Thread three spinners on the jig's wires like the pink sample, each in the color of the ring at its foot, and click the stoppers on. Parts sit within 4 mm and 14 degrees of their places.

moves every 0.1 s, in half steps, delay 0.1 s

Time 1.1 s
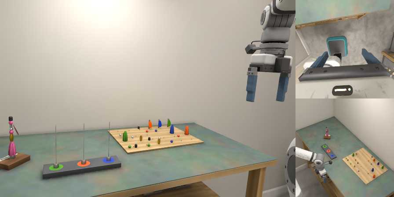C509 R592520400500600501593500536110e572433313

hold
B503500500
B511500500
B522500500
B532500500
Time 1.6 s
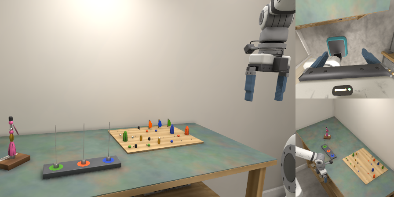C509 R591520402500600501593500536110e571433315

B540500500
B545500500
B548500500
B547500500
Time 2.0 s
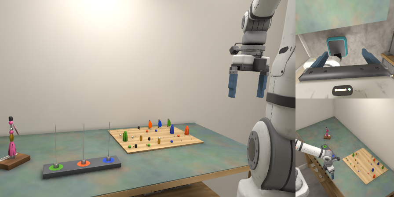C509 R585520419500600501593500536110e565433330

B543500500
B537500500
B528500500
B517500500
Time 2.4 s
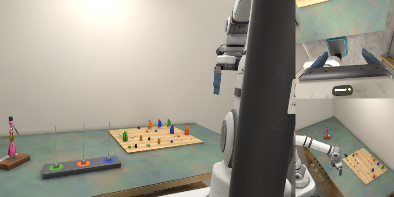C509 R578520435500600501593500536110e559433347

hold
hold
hold
hold
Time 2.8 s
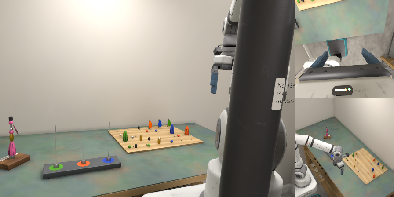C509 R578520437500600501593500536110e557433351

hold
hold
R482508510500500500490
R460518523500500500479
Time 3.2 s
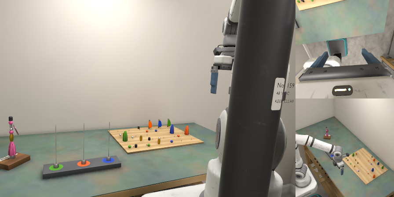C509 R577520438500600501593500536110e557433351

R439528537496498498500
R423534545494498498480
R413538549494498496500
R411538551492498496488
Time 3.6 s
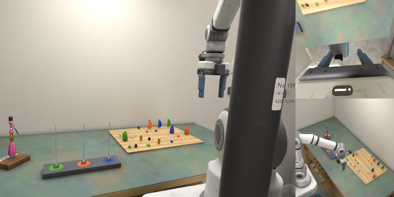C509 R563527446502600498593499537079e558433359

R411538551492496496500
R411540551492496498489
R411540551490498498500
R411540551490498496488
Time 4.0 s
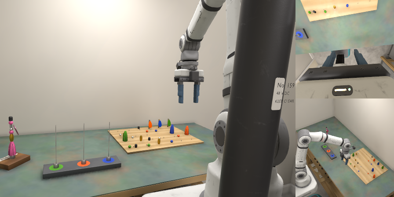C509 R544535457505600491592499539059e554436376

R411540551492496496500
R411540551492496498488
R413538549492498498500
R411540551492498496500
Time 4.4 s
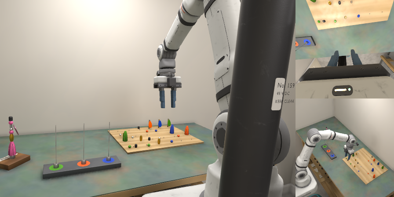C509 R526543468508598484591499541038e545443395

R411540551490496496500
R411540551490496496500
R413540551492498496500
R411538549492498498500
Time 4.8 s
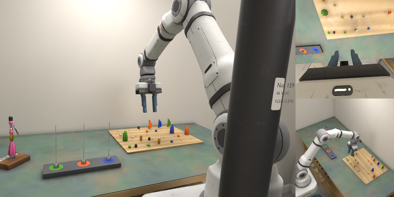C509 R507552479512597477590499543038e534456411

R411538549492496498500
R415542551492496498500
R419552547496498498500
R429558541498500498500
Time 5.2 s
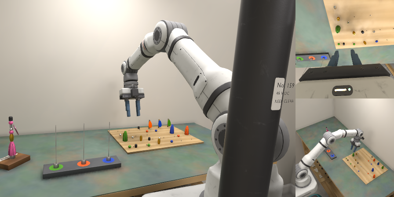C509 R488560490514595472589500545038e521476425

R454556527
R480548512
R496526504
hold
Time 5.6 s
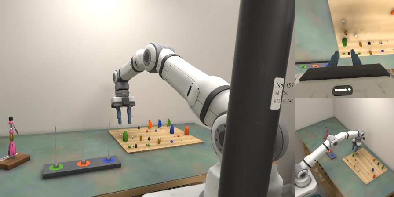C509 R480572494515594471589499545038e514493432

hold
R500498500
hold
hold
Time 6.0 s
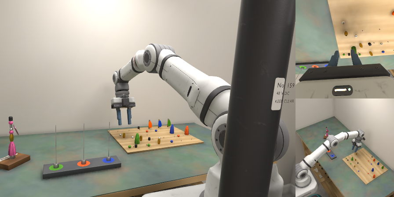C509 R480572495515595471589500545038e514493432

R520500492
R542500483500502502492
R564502473
R572508469502502502500
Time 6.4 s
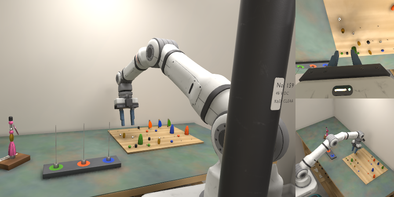C509 R485572492514595471590500545035e516489431

R556520477
R532526488
R512520496
R504506498
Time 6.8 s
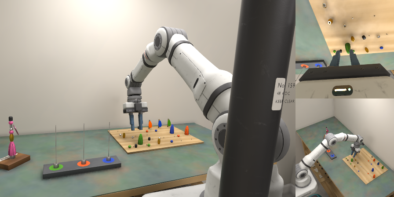C509 R495577488513595472590500544030e522480429

hold
R500500500
hold
hold
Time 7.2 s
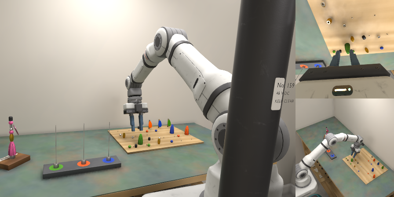C509 R495577488513595472590500544030e522480429

hold
hold
R500500502
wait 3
R510486494
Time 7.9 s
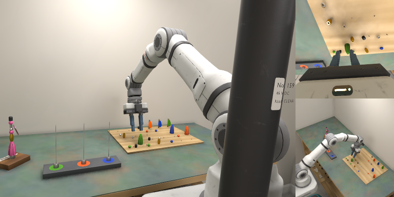C509 R495577488513595472590500544030e522480429

R522478490
R522492490
R514514494
R506518498498500498500
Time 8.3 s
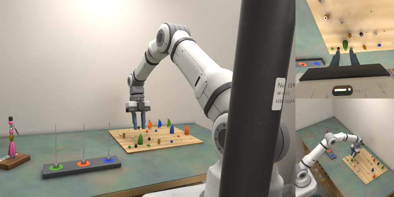C509 R499574487513595472590500544030e524477427

hold
hold
hold
R500508500
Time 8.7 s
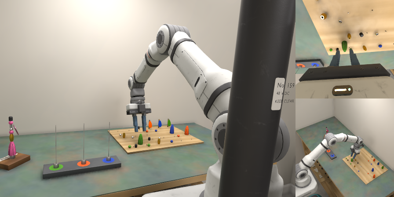C509 R499577487514595471590500544030e524478428

R500516500
R500524498
R500528498
R500524500
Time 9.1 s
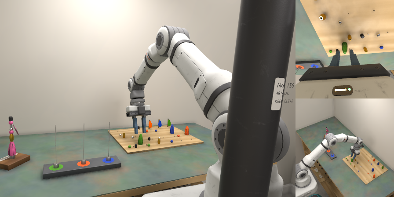C509 R499580486514595471590500544030e524479429

R500516500
R500508500
R502504500
hold
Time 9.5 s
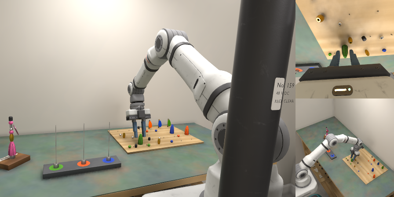C509 R499584486514595471590500544030e523481430

R500500500500502500470
hold
hold
hold
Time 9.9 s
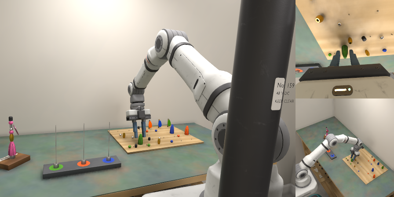C509 R499584486514595471590500543025e523481430

hold
hold
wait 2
R496480496
R490458488
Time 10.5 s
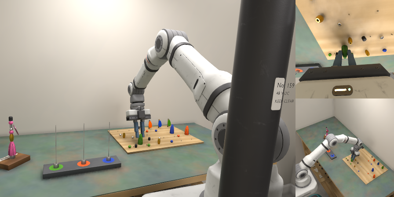C509 R499584486514595471590500543017e523481430

R472442468500498500500
R453440449500496500500
R437446435500494500500
R433454429500494500500
